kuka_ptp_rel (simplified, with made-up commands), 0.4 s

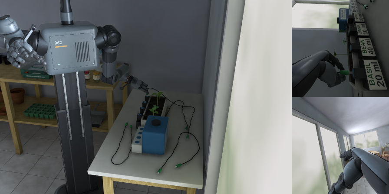R joints -52 100 77 138 -136 46 -56, 504 -207 672, 72 50 -47, 69 -58 44, 96, tips 17 -13 122, 29 106 123, 6 107 125, -18 107 121. L joints -15 -1 136 74 82 -100 -152, -163 556 135, 20 79 -58, -96 3 -28, 0, tips 17 -34 123, 24 -58 125, 6 -45 64, -14 -42 56. Torso joints 883. Base. Camera 1576 -243 997, -82 37 -43, 41 91 1

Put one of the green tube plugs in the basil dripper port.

R: PTP_REL {A1 0.03, A2 0.08, A3 0.02, A4 0.02, A5 0.00, A6 0.09, A7 0.05}
L: PTP_REL {A1 -0.45, A2 0.41, A3 -0.28, A4 -1.42, A5 -0.11, A6 0.24, A7 -0.81}
L: GRIP(0.0)
